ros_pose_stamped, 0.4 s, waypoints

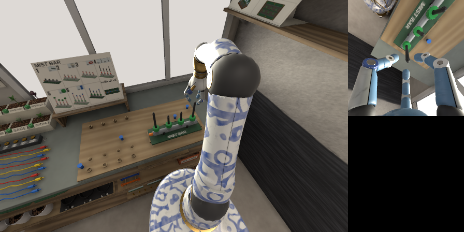R 495 -169 1018, 2 1 -100, 99 14 2, 40, tips 0 -27 147, 25 14 146, -25 14 147. Base. Camera 15 125 1514, 62 -22 -75, -34 -94 0
pose: {position: {x: 0.4954, y: -0.1690, z: 1.0182}, orientation: {x: 0.657, y: 0.754, z: 0.009, w: 0.005}}
gripper: {position: 0.0399}
thumb: {thumb_x: 0.0000, thumb_y: -0.0268, thumb_z: 0.1465}
index: {index_x: 0.0248, index_y: 0.0144, index_z: 0.1465}
middle: {middle_x: -0.0246, middle_y: 0.0142, middle_z: 0.1467}
base: {forward: 0.0000, left: 0.0000, turn_left: 0.000}

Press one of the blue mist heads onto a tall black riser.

pose: {position: {x: 0.4685, y: -0.0794, z: 1.0170}, orientation: {x: 0.589, y: 0.808, z: 0.005, w: 0.003}}
gripper: {position: 0.0229}
thumb: {thumb_x: 0.0000, thumb_y: -0.0225, thumb_z: 0.1445}
index: {index_x: 0.0187, index_y: 0.0105, index_z: 0.1441}
middle: {middle_x: -0.0185, middle_y: 0.0111, middle_z: 0.1443}
